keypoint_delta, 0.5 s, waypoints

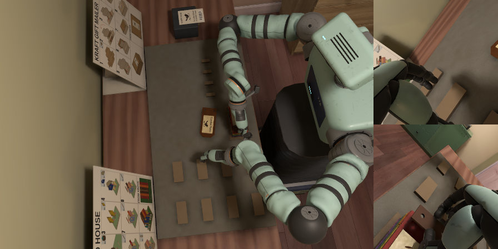R 153 1165 422, 2 100 -1, 10 -1 -99, 11, tips 14 22 91, 15 54 92, 6 37 54. L 51 1146 294, -2 100 1, 99 2 -12, 71, tips 13 3 104, 18 -81 105, 3 -80 105. Base. Camera 1248, -4 93 35, 100 5 0

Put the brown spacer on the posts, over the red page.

R496506500511499491509499512t500504498i500495498m500500500 L500500500495500500504500499t500500500i500500500m500500500 B500500500
